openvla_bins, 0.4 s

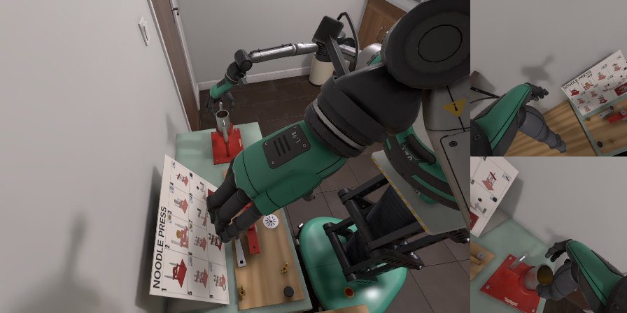R -55 -191 976, 9 65 76, -99 16 -2, 59, tips 15 9 125, 24 83 126, 6 83 126, -10 40 66, -21 39 60. L 39 61 309, 9 65 75, 98 -18 5, 96, tips 15 12 123, 21 -106 124, 4 -106 125, -13 -107 122, -28 -104 102. Base. Camera 837, -9 -65 -75

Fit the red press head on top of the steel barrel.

141 170 82 127 121 121 91 128 134 128 128 122 128 128 122 128 128 128 128 128 128 128 128 128 128 128 128 128 255 128 128 128 128 128 128 128 128 128 128 128 128 128 128 128 128 128 128
